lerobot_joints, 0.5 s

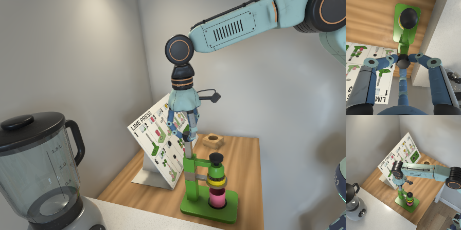R joints -18 35 65 -2 75 -50, 572 181 1112, 0 -1 -100, 36 93 -1, 26, tips 0 -21 146, 19 10 145, -18 9 145. Torso joints 305. Base. Camera 400 695 1402, 35 -86 -38, -94 -34 -11
{"j1.pos": -18.1, "j2.pos": 34.6, "j3.pos": 65.0, "j4.pos": -2.4, "j5.pos": 75.0, "j6.pos": -50.5, "grip.pos": 18, "thumb_x.pos": 0.0, "thumb_y.pos": -21.2, "thumb_z.pos": 145.7, "index_x.pos": 18.7, "index_y.pos": 9.8, "index_z.pos": 145.5, "middle_x.pos": -18.0, "middle_y.pos": 9.3, "middle_z.pos": 145.5, "t1.pos": 305.1, "forward.pos": 0.0, "left.pos": 0.0, "turn_left.pos": 0.0}

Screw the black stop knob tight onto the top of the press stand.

{"j1.pos": -18.1, "j2.pos": 34.5, "j3.pos": 65.3, "j4.pos": -2.2, "j5.pos": 74.7, "j6.pos": 14.0, "grip.pos": 8, "thumb_x.pos": 0.0, "thumb_y.pos": -5.6, "thumb_z.pos": 138.3, "index_x.pos": 0.1, "index_y.pos": -2.4, "index_z.pos": 134.5, "middle_x.pos": -1.1, "middle_y.pos": 0.3, "middle_z.pos": 136.9, "t1.pos": 305.1, "forward.pos": 0.1, "left.pos": 0.1, "turn_left.pos": 0.0}
